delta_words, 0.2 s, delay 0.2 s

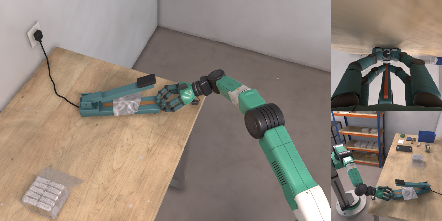R 7 1176 953, -89 45 -5, 8 5 -100, 15, tips 18 -15 146, 18 16 146, -18 9 145, -18 -10 145. Camera 1214, 2 79 61, 100 -2 0

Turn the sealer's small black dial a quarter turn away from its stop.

R left 1 down 2 near 8 tipaway 22 tipleft 2 open 3t499500499i500504501m500500500r500500500
